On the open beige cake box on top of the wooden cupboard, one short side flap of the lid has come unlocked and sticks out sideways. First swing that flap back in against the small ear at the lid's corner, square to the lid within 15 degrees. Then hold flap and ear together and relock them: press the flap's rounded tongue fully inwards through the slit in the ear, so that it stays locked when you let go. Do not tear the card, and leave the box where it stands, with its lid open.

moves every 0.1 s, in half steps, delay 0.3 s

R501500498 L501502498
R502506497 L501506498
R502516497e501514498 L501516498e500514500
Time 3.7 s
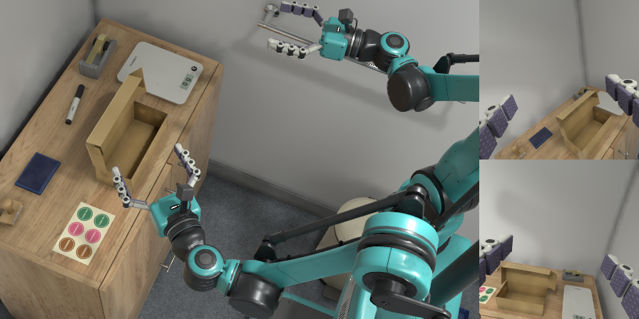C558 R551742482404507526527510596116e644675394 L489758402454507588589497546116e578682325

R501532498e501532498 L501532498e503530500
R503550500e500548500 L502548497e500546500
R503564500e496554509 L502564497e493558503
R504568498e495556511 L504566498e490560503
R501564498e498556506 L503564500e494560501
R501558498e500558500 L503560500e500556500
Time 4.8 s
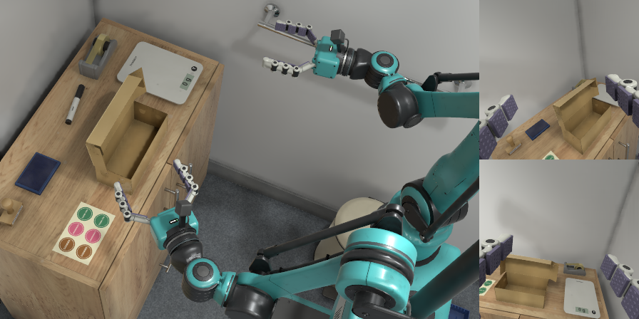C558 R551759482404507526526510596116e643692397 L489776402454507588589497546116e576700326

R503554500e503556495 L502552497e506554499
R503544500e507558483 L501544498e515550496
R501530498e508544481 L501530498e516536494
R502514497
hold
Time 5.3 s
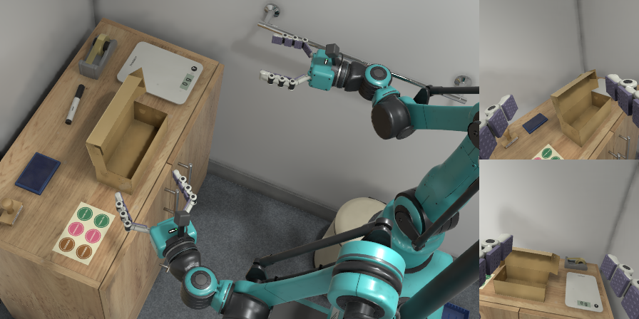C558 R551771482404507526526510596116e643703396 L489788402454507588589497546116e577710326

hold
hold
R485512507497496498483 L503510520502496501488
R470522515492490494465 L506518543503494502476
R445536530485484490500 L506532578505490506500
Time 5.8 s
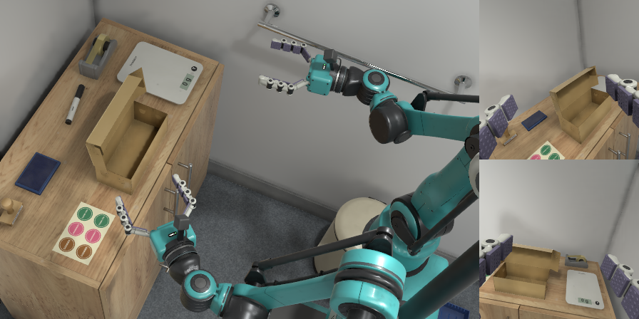C558 R551773482404507526527510596116e644706394 L489790402454507588589497546116e578713325

R425546540480480483460 L508542603505486506465
R413552546478478479472 L510548617507484505500
R412554548476478478475 L514548622505484503488
R412554548476480475500 L517548622505482503500
R412554548476482475477 L518548623503482502486
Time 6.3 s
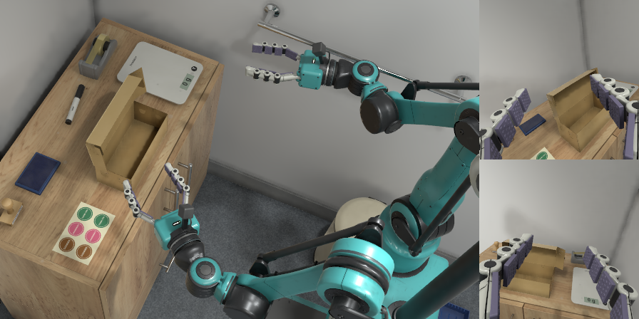C558 R542778487403515517519516597068e637707408 L490794414449503586586498551080e572718336

R411554550475482473500 L518548623503480500500
R411554550475484473465 L515548624503480500486
R412554548476486471500 L515548624502478497500
R410554547478488469500 L514548622500478497491
R412552545478488469500 L514550622499476494500
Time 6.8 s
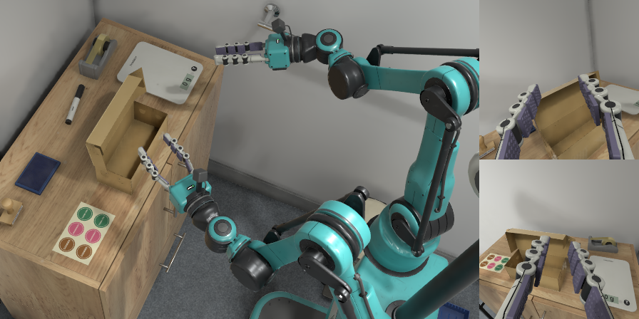C558 R522790499406533498509532594017e625713427 L494805442437500578578498563046e570728355

R410552544479490468500 L511552623496472495500
R413554544480492466500 L509552622495470494500
R412556541480492466500 L505552621495466494500
R413554539483494466500 L501552620493464493500
R413554536483496466500 L496554617491462491500
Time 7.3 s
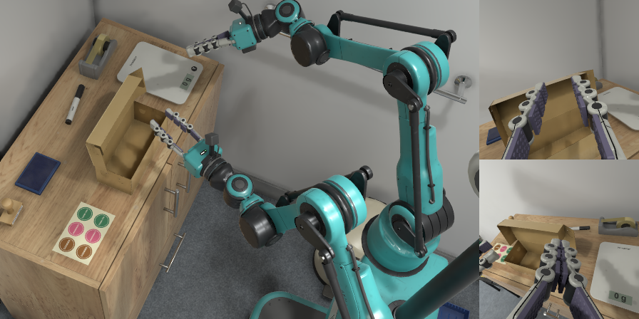C558 R504800509416551483510545589000e612724442 L496814467424503565565496576037e575739373

R419550531486498468500 L494550606490462490500
R428546525486498471500 L492544590490464490500
R443536518490500476500 L493532569491472491500
R459528513494500481500 L494524547495478494500
R477516505 L497514525
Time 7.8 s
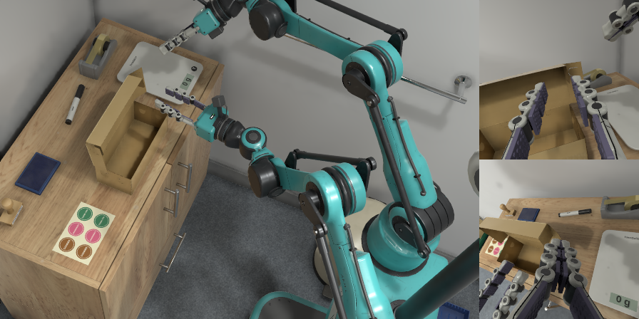C558 R489810517429565473517553583000e597743454 L495824488412510546546498589037e582756388

R490508500 L499506509498494499500
hold
hold
hold
hold
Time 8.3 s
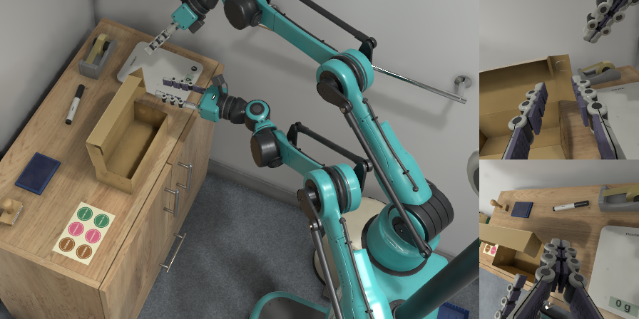C558 R482815519436571470522554581000e592753457 L494828496407514534535500594037e583764392

L501500498
R503500495
L501500498
R502500494
hold
R501498496
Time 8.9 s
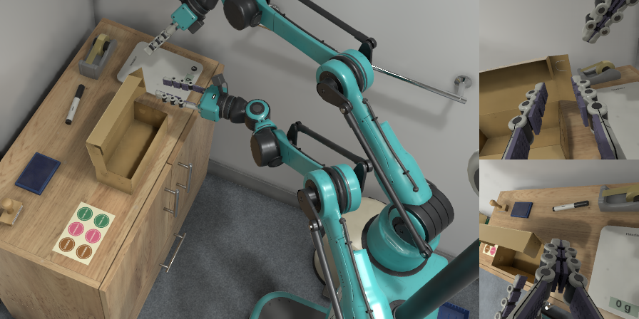C558 R482815519436571471522554581000e592752457 L494828496407514535535500594037e583764392

hold
hold
R488516486 L477502505
R475530477 L454502514
R464542472 L440506519
R465542473 L443506518
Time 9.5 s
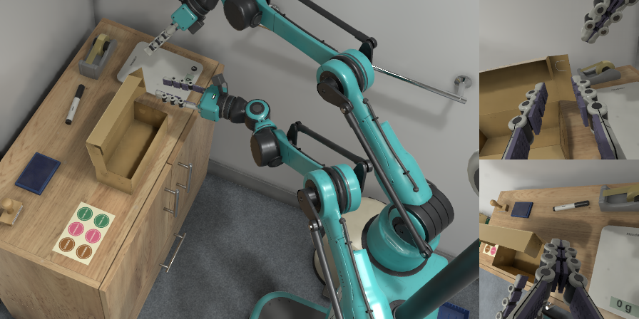C558 R482815519436571471522554581000e592752457 L494828497407514535535500594037e583765393

R479530478 L461504517
R491518479 L478502514
R505508476
R511502471
R513498468
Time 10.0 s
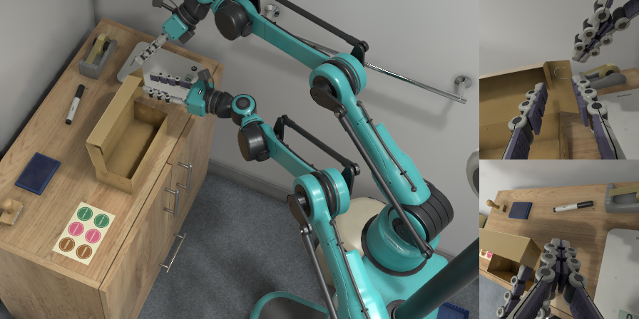C558 R476822514436571471522554581000e588755456 L484829501407514535535500594037e579772393

R510496468
R506498470
R502498472
R500500473
R496500475 L502500497500500500495
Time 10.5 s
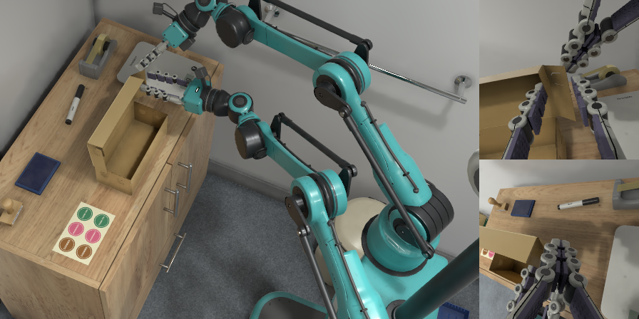C558 R478822509435571471522554581000e590749453 L484829502407514535535500594037e578773394

R496500485 L500500490
R497500498 L501500481500500500487
R501500508 L502498477
R502500514 L505498476
L503498482
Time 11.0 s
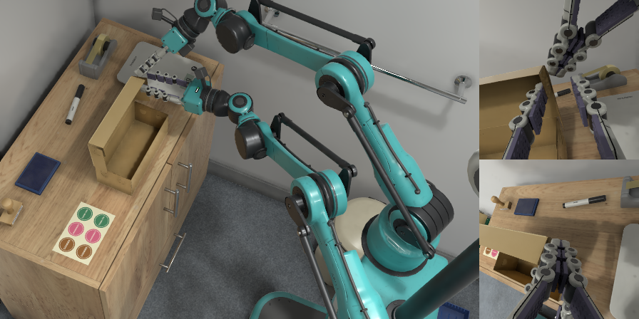C558 R477822505436571471522554581000e590748451 L483829501407514534535500594024e578772393

hold
R502500501 L502500494
hold
hold
R502500497
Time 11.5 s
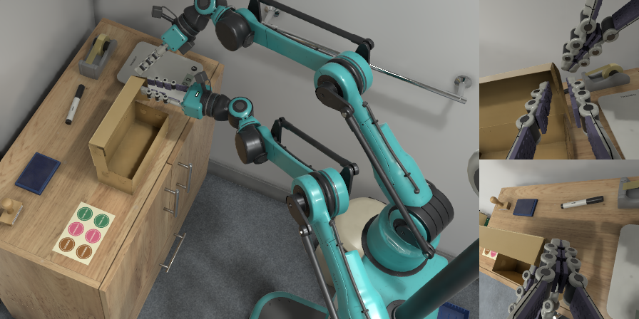C558 R477822508436571471522554581000e589749452 L484828498407514535535500594024e578769392

hold
hold
L502500497
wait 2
R501504496 L501502496504500505500
R501508496 L499504494504500508476
R502512494 L496506495504500508500
R501514491 L495504494
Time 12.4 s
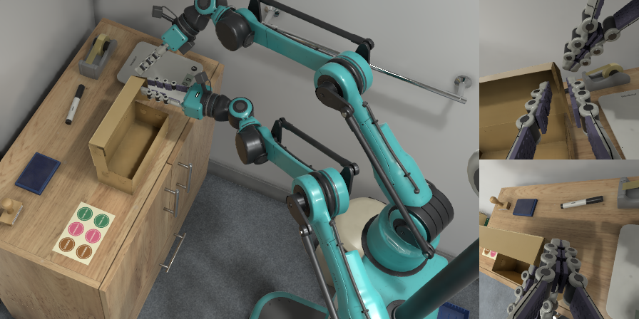C558 R477822508436571471522554581000e589749452 L484829498407514535535500594024e578769392

R503516490
R501516488
R499512487
R497508483
R497504480
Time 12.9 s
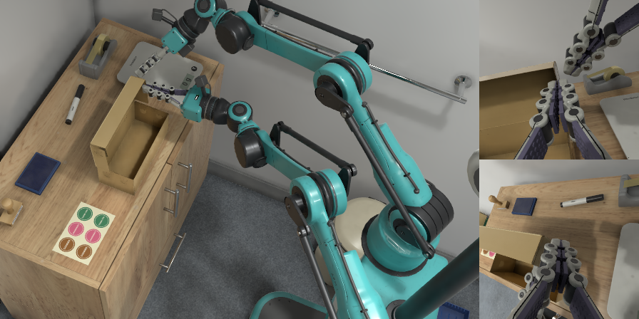C558 R477824507436571471522554581000e589749452 L483829497407510535535499594000e578771393

R495500479
R495500479 L501500498
R495500479498500499500
R495500479
R495500479
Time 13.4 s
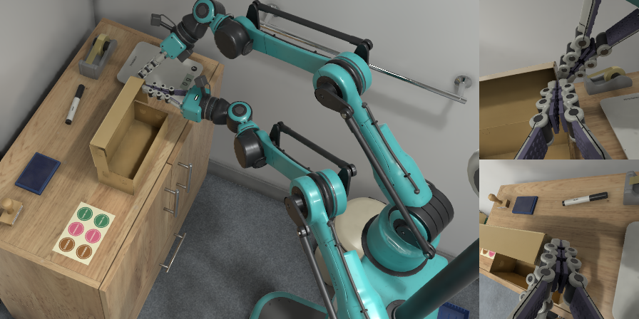C558 R476826504436571471523554581000e589748451 L483829497407510535535499594000e577771393

hold
R499500487
R503500500
R506500512
R513498524
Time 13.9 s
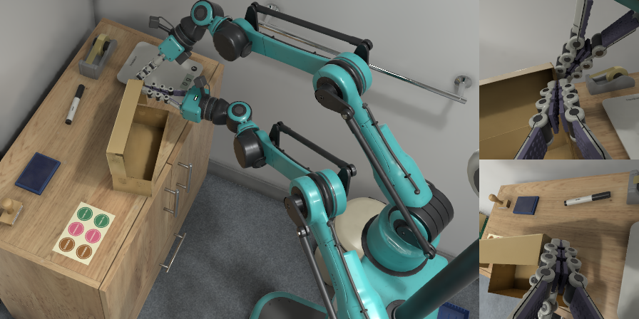C558 R476826502436571471523554581000e589748450 L483829496406510533533499594001e577772393

R519496533
R524490542
R528486544
R521488532
R514492518
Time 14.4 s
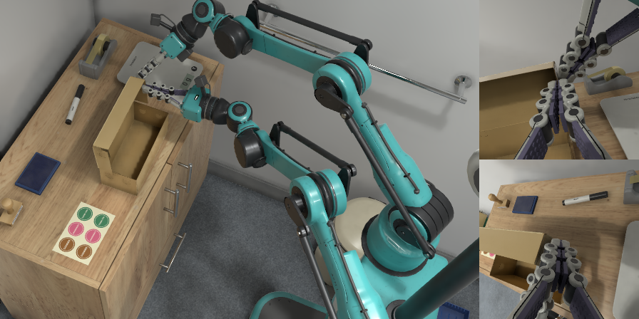C558 R478825507436571470523554581000e589750453 L483829497407510535535499594000e578771393

hold
hold
hold
hold
R487508476
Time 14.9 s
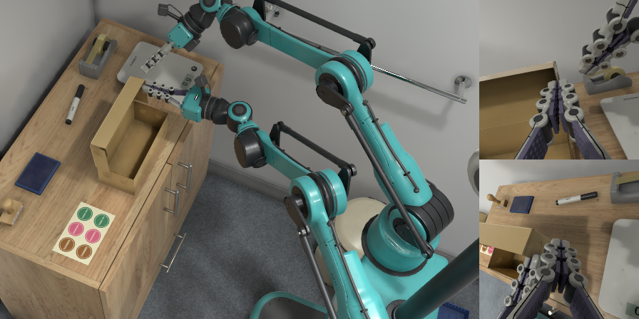C558 R481824511436571470523555581000e591750454 L483829497407510535535499594000e578771393

R476516458
R475516453
R482510463
R489504470
R492500473
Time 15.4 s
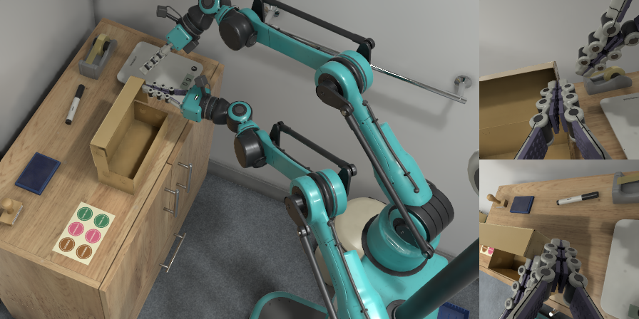C558 R478825508436571470523555581000e589750453 L483829497407510535535499594000e578771393

R492500470
R492500470
R494500471500500500500
R494500474
R495500479
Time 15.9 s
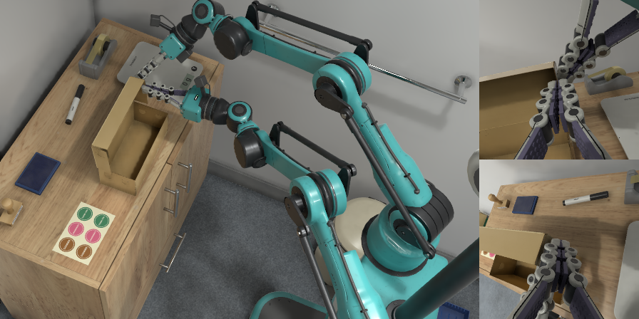C558 R476826503436571471523554581000e589748450 L483829496406510534534499594001e577771393

R498500486
R502500501
R507500517
R514498532
R519494538
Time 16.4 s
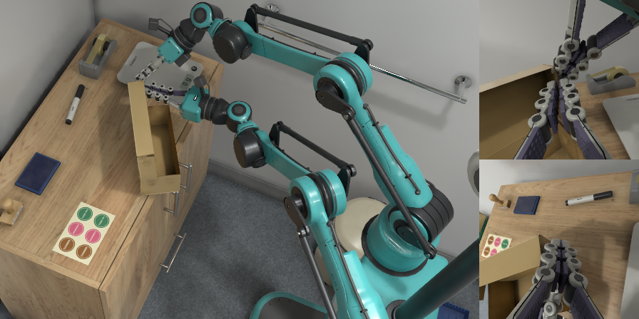C558 R475826501436571471524554581000e588747449 L482829496406510533533499594003e577772393

R526490543
R528486544
R521488532
R514492518
hold
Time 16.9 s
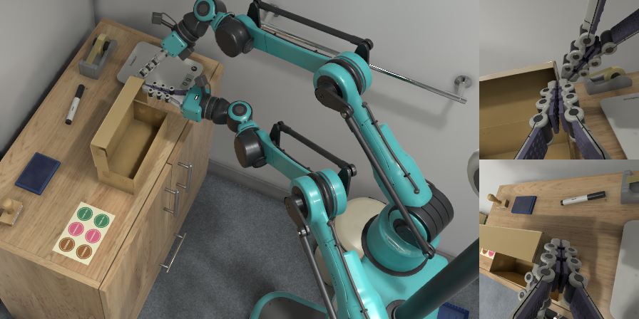C558 R478825508436571471523554581000e590750453 L483829497407510535535499594000e578771393

hold
hold
hold
R505492496 L501500498500500500520
R510484497 L501500498500500500520
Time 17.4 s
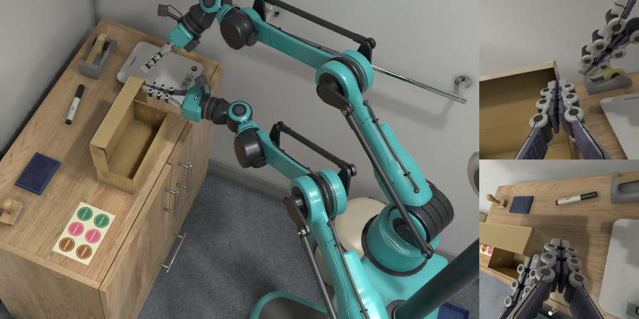C558 R481824511436571471523554581000e591750454 L483829497407510535535499594000e578771393

R517472497 L502500497
R524462497500500500516 L506498495500500503525
R531452498 L520498489
R536444498500500500528 L535496485500500500504
R536440498 L558492477
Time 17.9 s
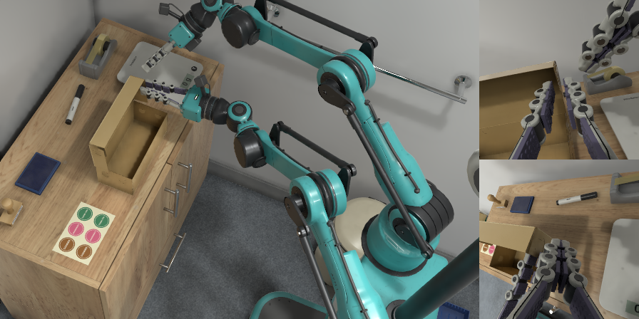C558 R482821511436571471523554581000e592747453 L483829497407510535535499594030e578771393

R536442498500500500512 L577486471500500500505
R531448498 L590476466
R528456498 L598468466
R522464496 L588466466
R515476496 L574468472
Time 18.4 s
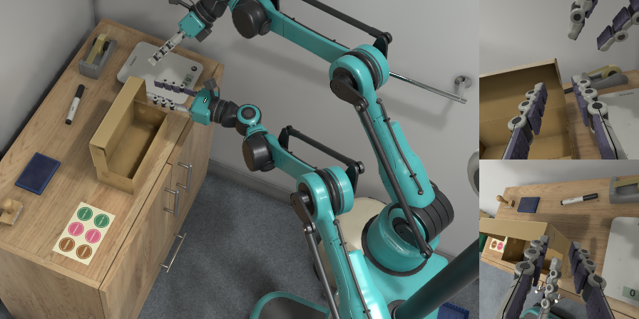C558 R489809511436571471523554581039e597739450 L494827493407510535535500594040e582764392

R510486497 L547478479
L525488488
L509496494
hold
hold
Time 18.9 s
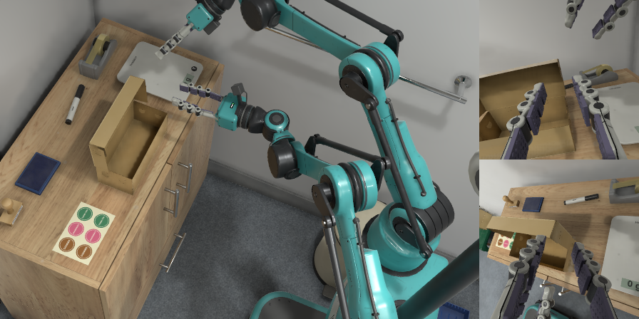C558 R492804511436571471523554581039e599737449 L507822488407510535535500594040e589754390

hold
hold
hold
hold
hold
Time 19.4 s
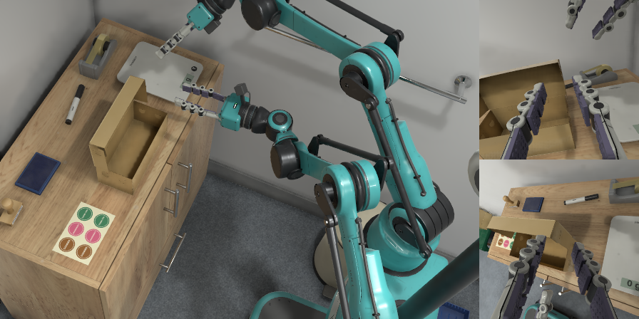C558 R492804511436571471523554581039e600737449 L507822488407510535535500594040e589754390

hold
hold
hold
hold
hold
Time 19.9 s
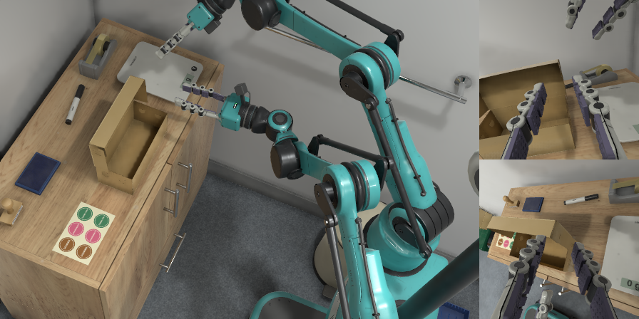C558 R492804511436571471523554581039e600737449 L507822488407510535535500594040e589754390

done
